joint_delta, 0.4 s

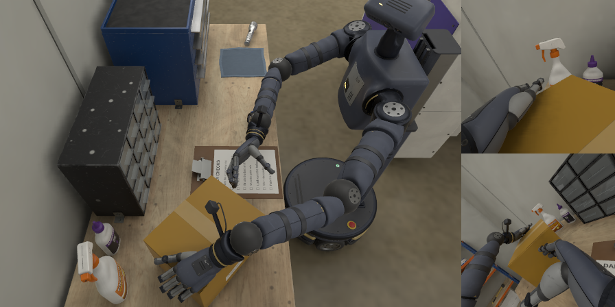R joints 74 -14 -81 64 -130 9 -74, 501 391 159, -34 94 -11, 94 34 2, 96, tips 15 -12 123, 21 106 124, 4 106 125, -13 107 122, -28 104 102. L joints 82 56 -47 36 -116 53 -163, 694 667 141, 39 -12 -91, -75 -62 -24, 0, tips 65 -96 80, 23 -81 105, 4 -84 111, -13 -79 106, -31 -68 91. Torso joints 627. Camera 561 902 962, 1 -60 -80, -100 -1 0

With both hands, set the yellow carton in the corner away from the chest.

R536473456444552460502500t500500500r500500500 L526500475541484620563500t500500500i500500500m500500500r500500500l500500500
